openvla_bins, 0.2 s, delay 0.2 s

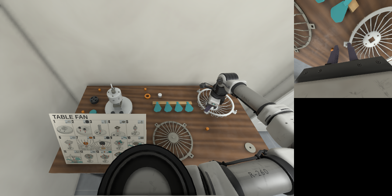R 366 59 704, 0 63 78, 50 -67 54, 28. Base. Head 0 52. Camera 699, 0 -62 -78

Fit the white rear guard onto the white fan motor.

136 131 130 129 128 128 64 128 128 128 128 128
